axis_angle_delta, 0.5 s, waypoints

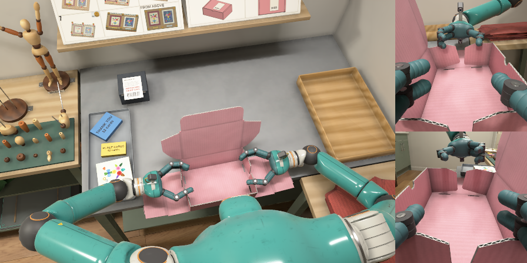R 357 -105 869, -1 100 -7, 99 1 12, 75, tips 0 -47 146, 12 45 147, -12 45 147. L 354 110 891, 1 -100 -7, -99 0 -13, 62, tips 0 40 145, 12 -39 146, -12 -39 146. Base. Camera -94 170 1944, 51 -11 -85, -20 -98 1

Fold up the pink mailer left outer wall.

right position: -0.1 -0.1 -0.5; rotation: 0.37 -0.05 0.93 0.2; gripper: 7.6; thumb: 0.0 -0.1 -0.1; index: 0.0 0.0 0.0; middle: 0.0 0.0 0.0
left position: -0.1 -0.1 -0.1; rotation: 0.03 1.00 0.01 0.1; gripper: 6.2; thumb: 0.0 0.0 0.0; index: 0.0 0.0 0.0; middle: 0.0 0.0 0.0
